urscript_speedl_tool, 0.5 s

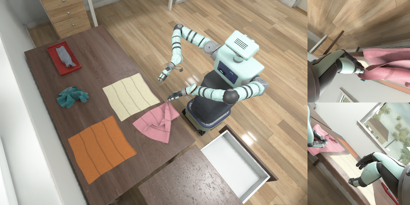R 120 1078 823, -36 87 -35, -62 -50 -61, 40, tips 13 13 104, 18 65 105, 4 66 105. L 173 1115 662, -81 14 -57, 37 -64 -68, 0, tips 12 -37 105, 17 -44 106, 4 -39 106. Base. Camera 1965, 4 87 50, 100 -5 0

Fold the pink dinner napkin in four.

speedl(in_tool([0.001, 0.000, 0.000, 0.00, 0.00, 0.00]), a=5) # right
rq_move(130) # right
set_thumb([0.000, 0.000, 0.000]) # right
set_index([0.000, 0.000, 0.000]) # right
set_middle([0.000, 0.000, 0.000]) # right
speedl(in_tool([0.002, 0.003, -0.001, 0.00, 0.00, 0.00]), a=5) # left
rq_move(255) # left
set_thumb([0.000, 0.000, 0.000]) # left
set_index([0.000, 0.000, 0.000]) # left
set_middle([0.000, 0.000, 0.000]) # left
set_base([0.000, 0.000, 0.000])
